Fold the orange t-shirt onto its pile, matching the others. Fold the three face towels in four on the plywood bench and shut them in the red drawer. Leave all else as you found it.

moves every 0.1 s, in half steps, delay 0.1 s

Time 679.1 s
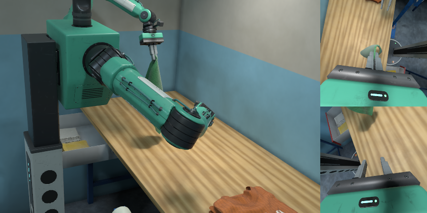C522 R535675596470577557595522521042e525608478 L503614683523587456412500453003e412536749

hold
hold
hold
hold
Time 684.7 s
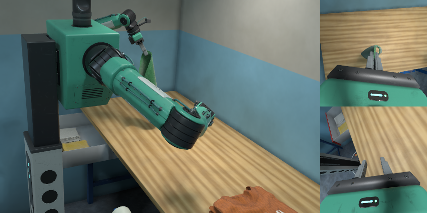C522 R535675596470577557595522521042e525608478 L492619728549587509519500402003e386605762

L533484468501492498500e569496508
L531482469500494500500e565486506
L527482471500494500500e559486505
L526480473500494500500e558484502
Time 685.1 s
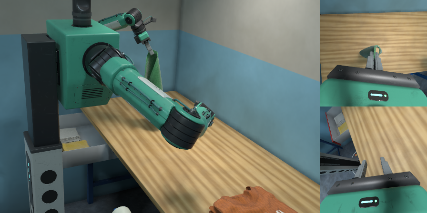C522 R535675596470577557595522521042e525608478 L500616722548587512524500403003e400603764

L522480476500494500500e552484501
L519480478500494500500e546482500
L516482479500494500500e538480500
L514484483e532482499
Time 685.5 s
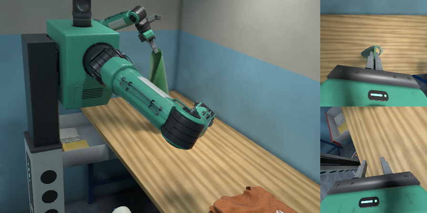C522 R535675596470577557595522521042e525608478 L505612717548587514528500404003e411599764

L510486485501496498500e529486497
L507488488e522490498
L505488491498496499500e517490498
L503492495
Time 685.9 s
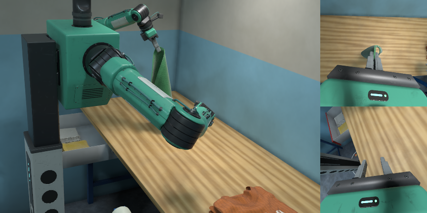C522 R535675596470577557595522521042e525608478 L508609714548586515530500405003e417596764

hold
hold
hold
hold
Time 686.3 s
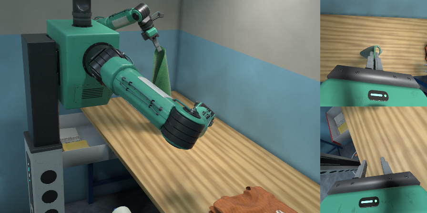C522 R535675596470577557595522521042e525608478 L508609713548587515531499405003e418595764

hold
L496498500
hold
hold
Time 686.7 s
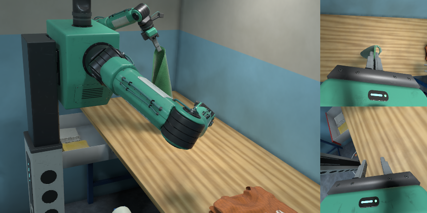C522 R535675596470577557595522521042e525608478 L508609713548587515531499405003e418595764

hold
hold
hold
hold
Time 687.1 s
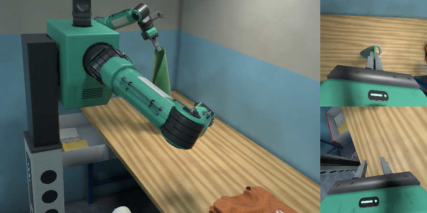C522 R535675596470577557595522521042e525608478 L508609713548587515531499405003e418595764

hold
hold
hold
hold
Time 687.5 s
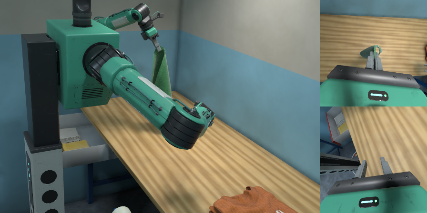C522 R535675596470577557595522521042e525608478 L508609713548587515531499405003e418595764

hold
hold
hold
hold
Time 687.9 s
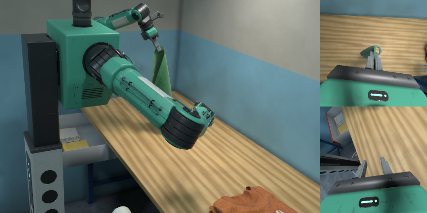C522 R535675596470577557595522521042e525608478 L508609713548587515531499405003e418595764

hold
hold
hold
hold
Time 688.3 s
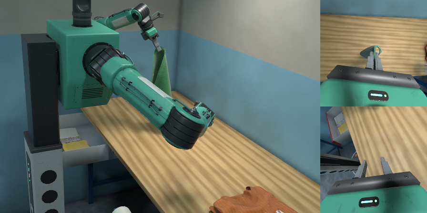C522 R535675596470577557595522521042e525608478 L508609713548587515531499405003e418595764

hold
hold
hold
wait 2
R481494535511504497500
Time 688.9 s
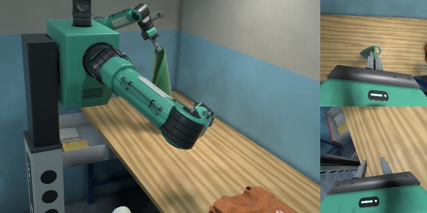C522 R535675596470577557595522521042e525608478 L508609713548587515531499405003e418595764

R463490569522510496497
R454488584528512495500
R457486584528512495496
R457488584528510495500
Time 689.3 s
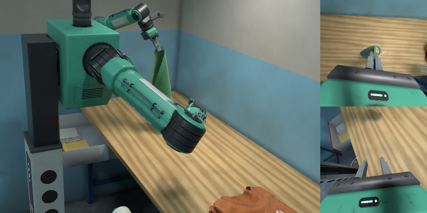C522 R529673607475569568597517518039e526613481 L508609713548587515531500405003e418595764

R457488584528510495500
R455488583528512495500
R455486583528512495496
R455486583528512495500
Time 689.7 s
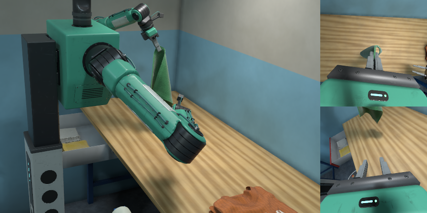C522 R520671625483555582599511513037e528626488 L508609713548587515531499405003e418595764

R455488583528512495500
R457488584528512495500 L496498498
R458488582528512495495
R458488582528510495500
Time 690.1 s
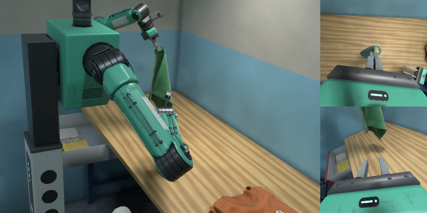C522 R511668643492537593600506506033e521650499 L508609713548587515531499405003e418595764

R456488581528510495500
R456486581528512495500
R456488581528512495496
R455488583528512495500
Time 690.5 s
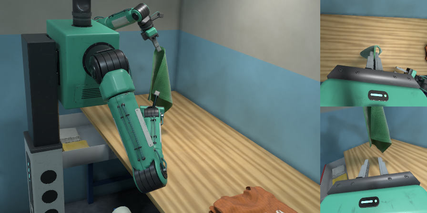C522 R502666661501517598600502498028e502673515 L508609713548587515531499405003e418595764

R459488576525510495500
R475490546515506497500
R491496513
hold
